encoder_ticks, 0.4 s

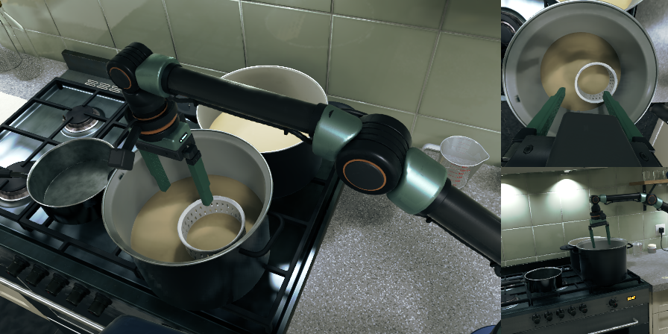R joints -42 56 34 96 90, 407 365 216, -7 -6 -100, -74 -66 10, 74. Camera -46 375 751, 64 -17 -75, -35 -93 -8
1571,2684,2430,3141,3073,74

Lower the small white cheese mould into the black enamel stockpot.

1571,2557,2504,3198,3073,80
